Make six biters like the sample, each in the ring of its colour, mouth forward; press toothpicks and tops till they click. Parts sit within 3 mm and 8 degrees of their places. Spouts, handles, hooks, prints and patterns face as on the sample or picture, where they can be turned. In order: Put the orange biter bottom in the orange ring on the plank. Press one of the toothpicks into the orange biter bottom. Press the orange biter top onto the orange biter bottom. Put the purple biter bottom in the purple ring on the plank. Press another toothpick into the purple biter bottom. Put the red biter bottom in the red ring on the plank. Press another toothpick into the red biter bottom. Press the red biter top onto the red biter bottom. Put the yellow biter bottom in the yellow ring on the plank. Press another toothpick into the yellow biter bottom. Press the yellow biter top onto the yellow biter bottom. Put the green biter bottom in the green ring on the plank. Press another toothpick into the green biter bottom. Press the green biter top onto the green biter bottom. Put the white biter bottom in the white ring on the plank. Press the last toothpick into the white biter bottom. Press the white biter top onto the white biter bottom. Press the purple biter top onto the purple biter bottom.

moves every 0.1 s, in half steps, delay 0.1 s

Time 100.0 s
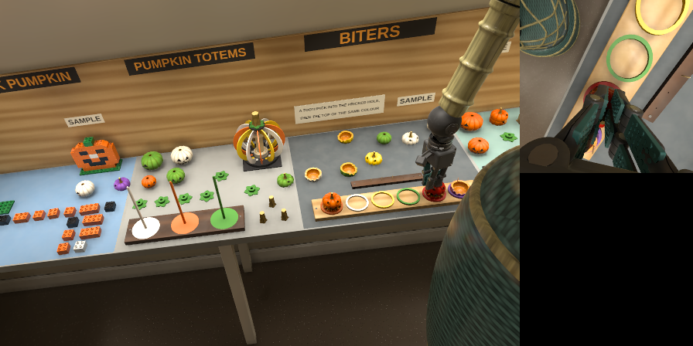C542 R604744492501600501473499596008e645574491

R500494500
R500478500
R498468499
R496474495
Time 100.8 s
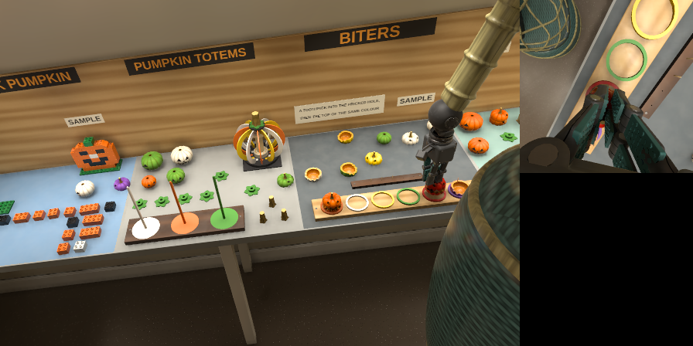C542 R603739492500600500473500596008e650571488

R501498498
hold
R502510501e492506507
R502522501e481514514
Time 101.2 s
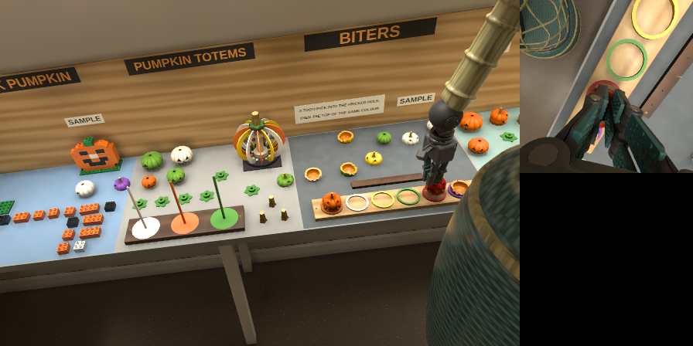C542 R604739492500600500473500596008e649571488

R502524501e478516515
R500520500500500500516e483512511
R500510500e490508506
Re497502501
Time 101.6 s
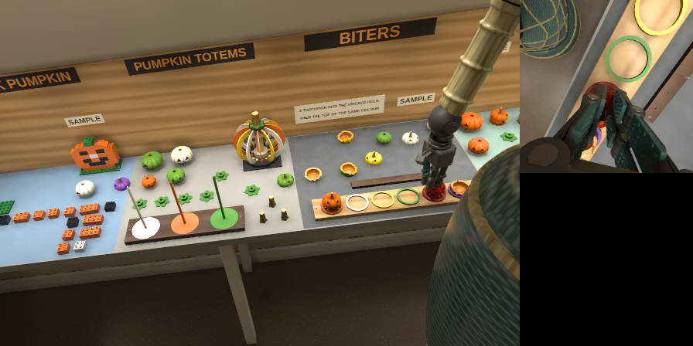C542 R604743492500600500473500596024e646573490

hold
hold
hold
R498478499
R494458506500504500540
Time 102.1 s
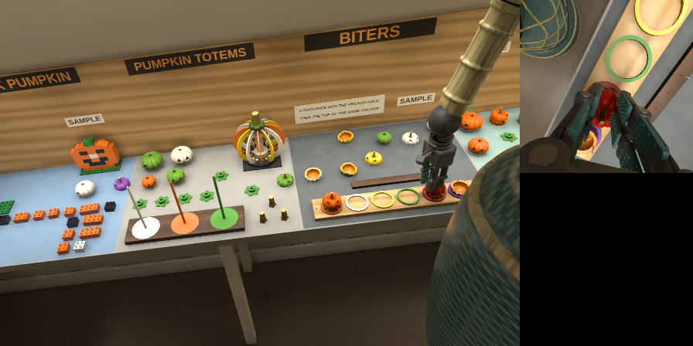C542 R604743492500600500473500596024e647572489

R474464538501524503540e539494492
R451484576501546503540e524520515
R437502602498560504534e498534529
R429506614500566504500e478536531
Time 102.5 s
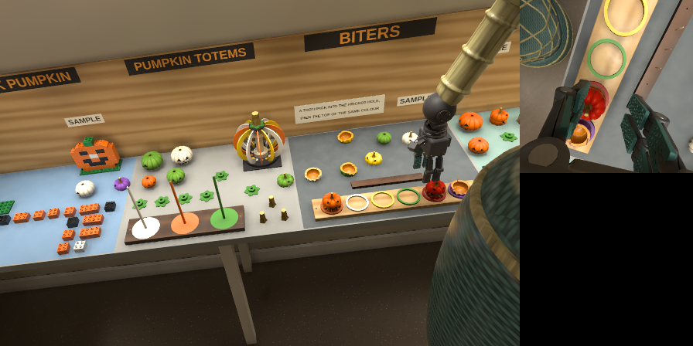C542 R597737504498600500496500600070e651574491

R428504611502566505500e463534530
R429502609504566505500e449530527
R428504611504566505500
R428506615504566505500
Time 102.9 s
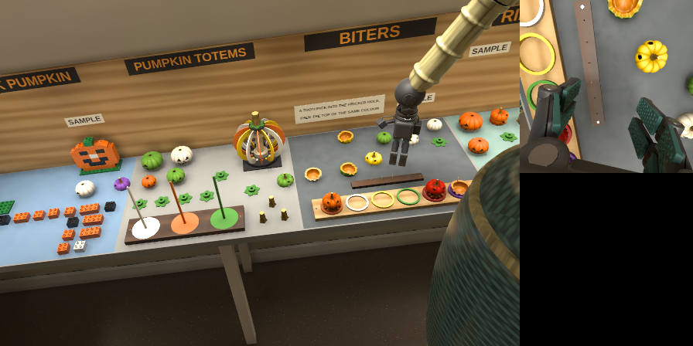C542 R581738528496600502545500589077e642582497

R430508615504566505500
R429506614507566504500e420534518
R430504612508564502500
R429506609506564501500
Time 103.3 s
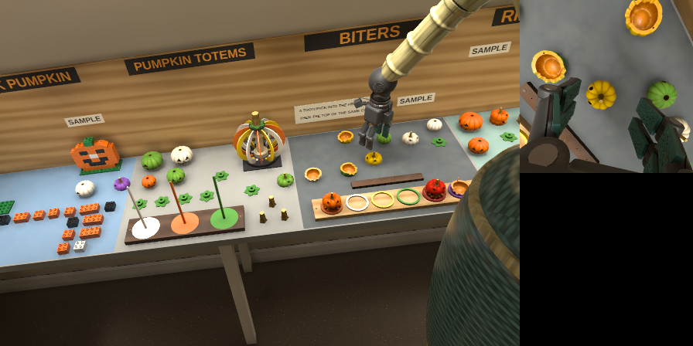C542 R566739553495600507582500557077e625590502

R430516610506564501500
R437530602508560502500
R458552568506540501500e430568516
R480562532504518500500e461560517
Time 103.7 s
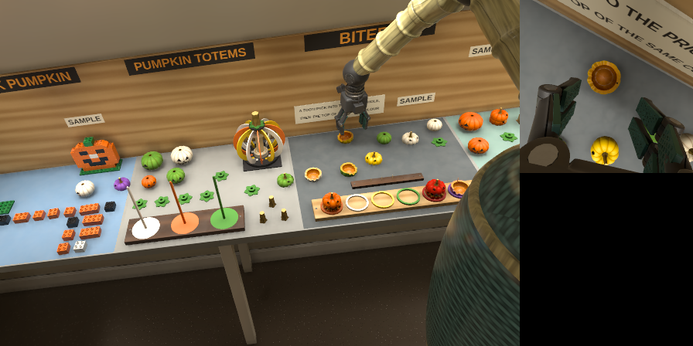C542 R551744575498599511599500515077e607604505

R494544511
hold
R501498498502500501500
hold
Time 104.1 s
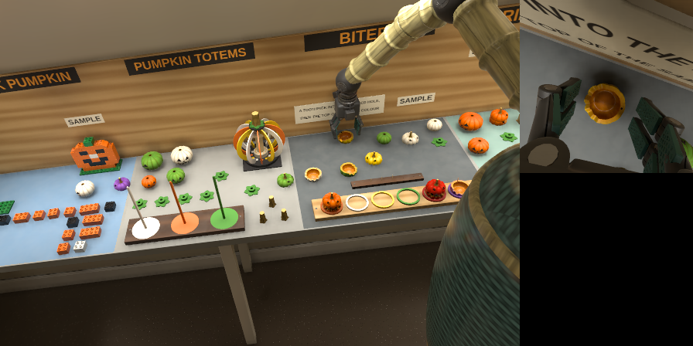C542 R550751578499599512600500510077e604608507

R501502498
R498512499496500500500
R497520496489500499500
R499524497
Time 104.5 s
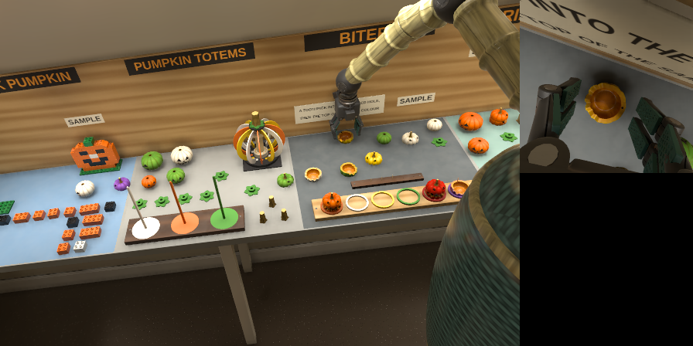C542 R550753577499600509600500510077e605611508

R500522500
R500510500
hold
R499498497500500500476
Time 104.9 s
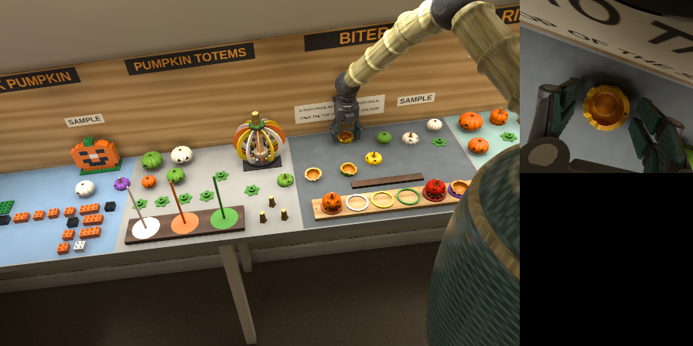C542 R550757577499600507600500510077e605614509

hold
hold
hold
hold
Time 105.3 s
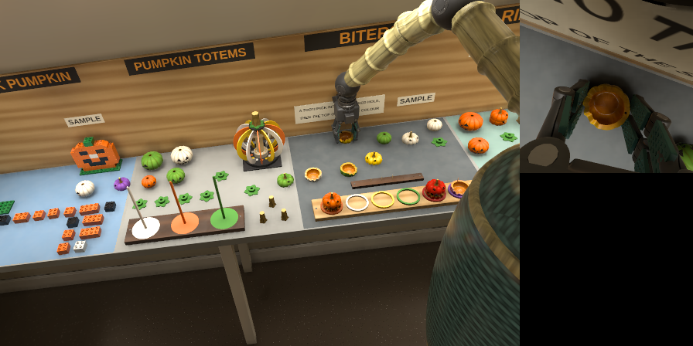C542 R550757577499600507600500510057e605614509

hold
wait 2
R500474500
R500448496
R503424481500492500500
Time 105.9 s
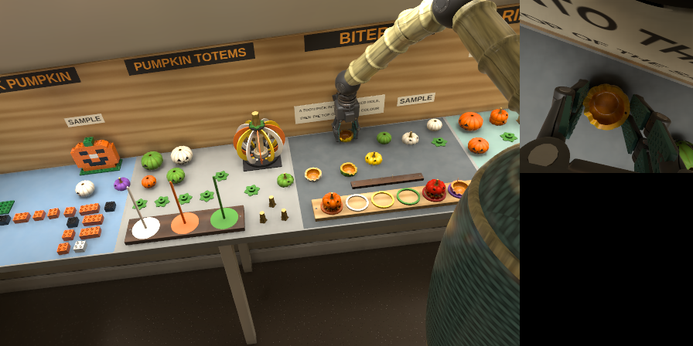C542 R550751577499600507600501510057e606610508

R507416458500480500500
R513436427500464500500e544424474
R518466396498450499500e547434476
R522488380498444499500e545442477
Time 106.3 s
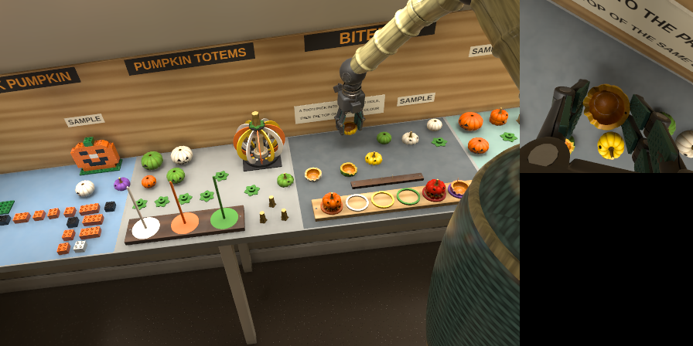C542 R553738562497600507594500535057e614594502

R523496378498442499500e539450478
R523500376498442499500e534458480
R523500376498442499500e529462480
R523498376498442499500e522464480
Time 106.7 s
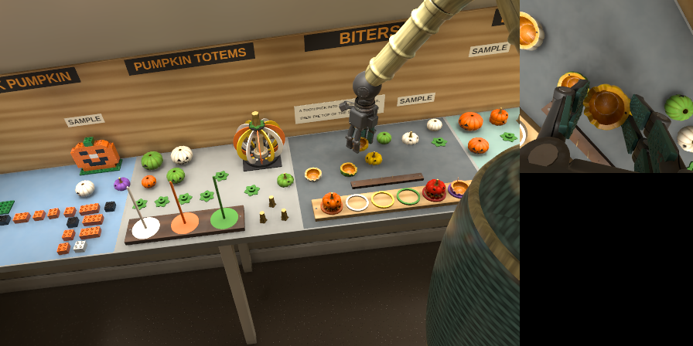C542 R558738536495600506570500571057e621583497

R524500377498440499500e516466479
R524500377498440499500e510468478
R523502378498442499500
R522510380498442499500
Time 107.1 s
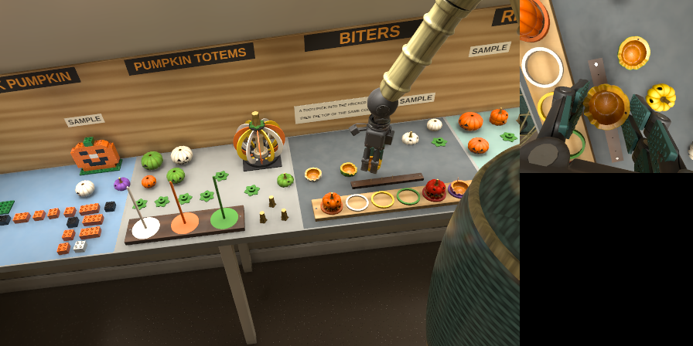C542 R563738509493600503532499595057e621575491

R520522388498448499500
R515542419498462499500e425502484
R508552456498480499500e415520492
R502538483498492499500e445520500
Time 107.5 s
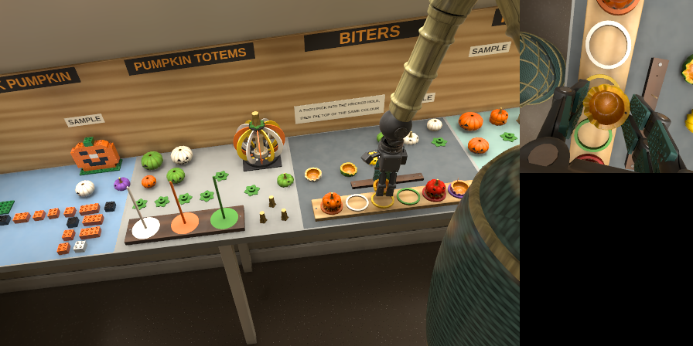C542 R567746491493600501504500600057e605574486

hold
hold
hold
R498514499
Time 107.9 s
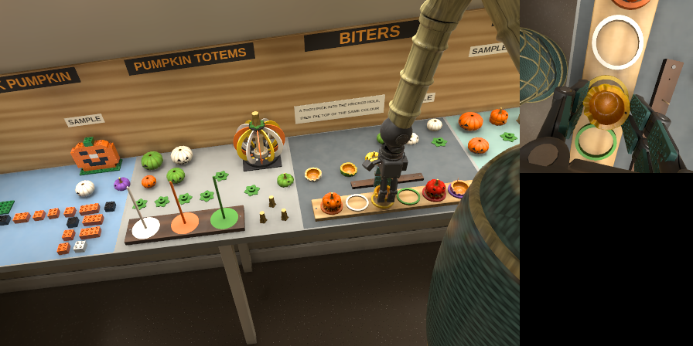C542 R567748491493600500503500600057e602575486

R496526498500502500500
R498524499
R500514500500500500510
R500506500500500500509
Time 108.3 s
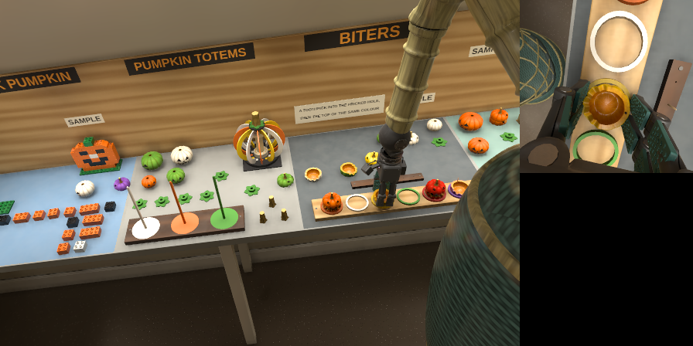C542 R567753491493600500504500600058e594578485

R500502500
R500500500
hold
hold
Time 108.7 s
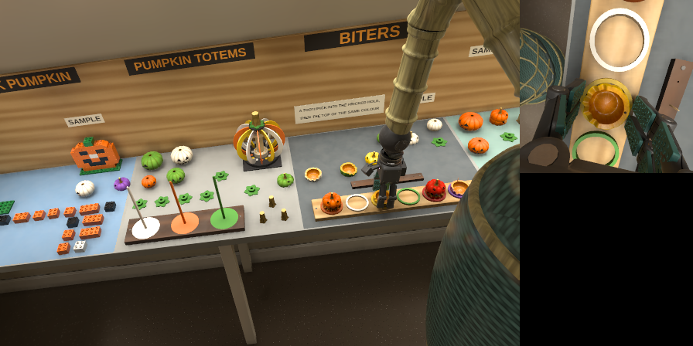C542 R567753491493600500504500600066e593578485

hold
hold
hold
R498480499
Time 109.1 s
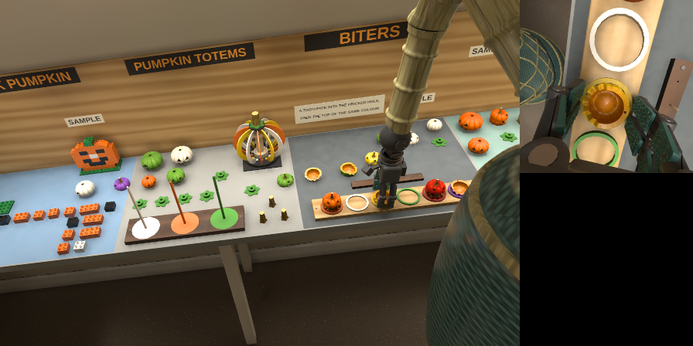C542 R567753491493600500504500600066e593578485

R500462504500504500500
R503466536501530498500
R505480569500558496460
R503494591497576494460e567522537
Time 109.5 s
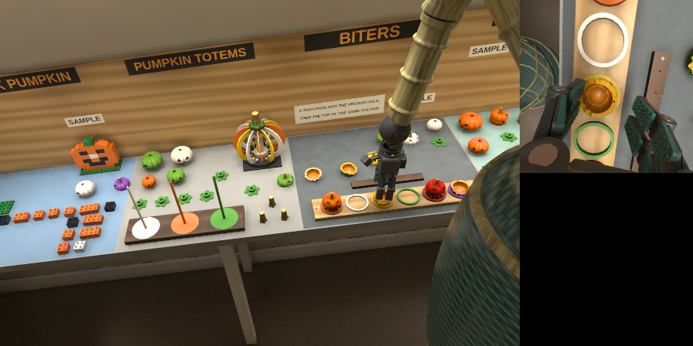C542 R567746498495600502526499597062e607575488

R505502594497580494460e551530535
R508506582497570494476e525528525
R503508561497552496500e508522518
R498506533499528497500e499512511
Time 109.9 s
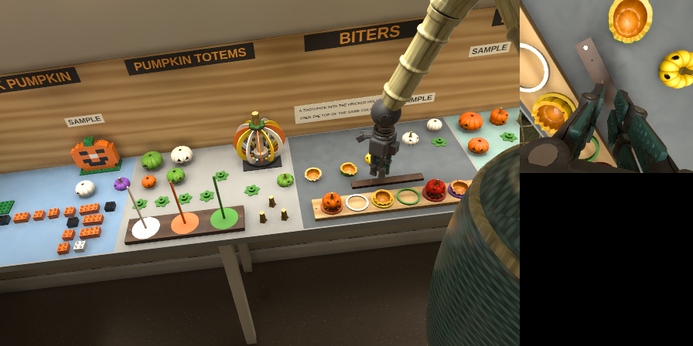C542 R568747516500600500570501571017e616582495

hold
R500500500502502501500
R501498498502500501500
hold
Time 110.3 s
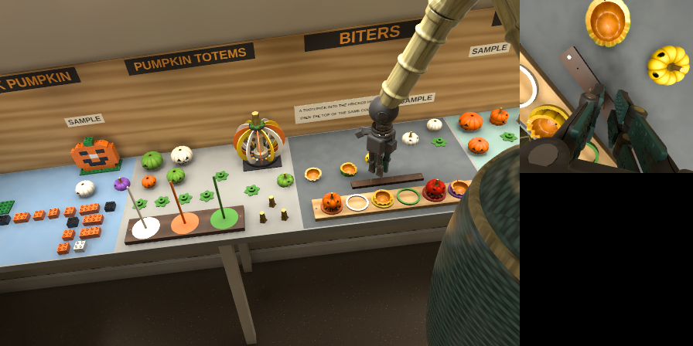C542 R568748518500600500574500568017e615582495

R500502500
R500518500
R499532502
R499532502
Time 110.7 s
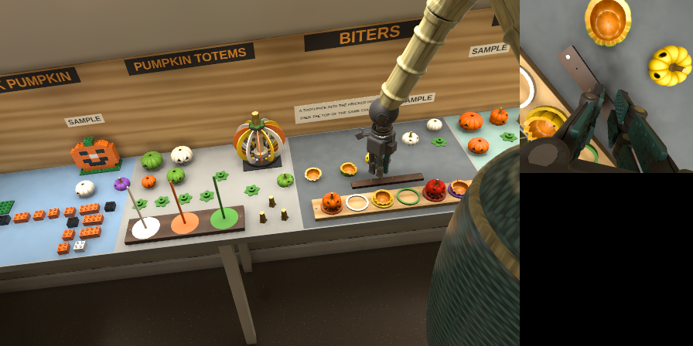C542 R568751518500600500573500568017e612585496

R500522500
R501510498
hold
R500500500
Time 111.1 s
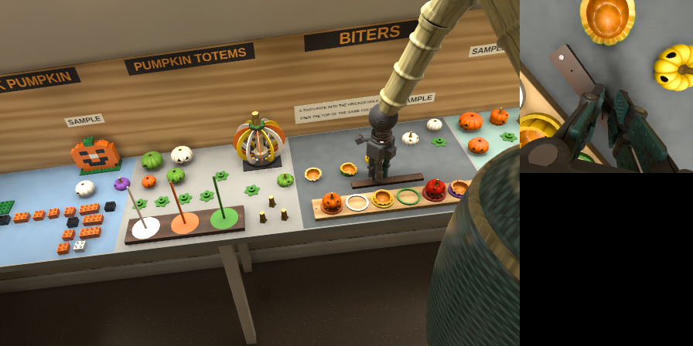C542 R568754518500600500573500568017e610587497

R500500500500500500483
hold
hold
hold
hold
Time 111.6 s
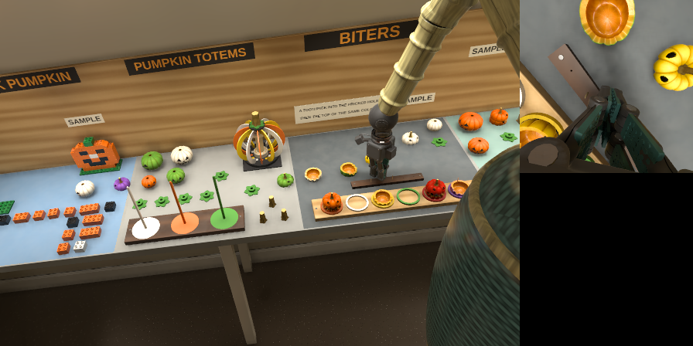C542 R568754518500600500573500568001e610587497

hold
R498466499
R497436496
R494438474e523454471
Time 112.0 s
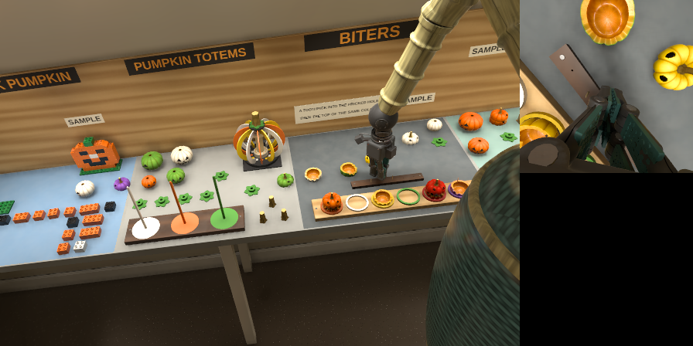C542 R568750518500600500573500568001e614582495

R488458450e495460468
R481466439e476458461
R480464437e476458461
R485470444e482466467
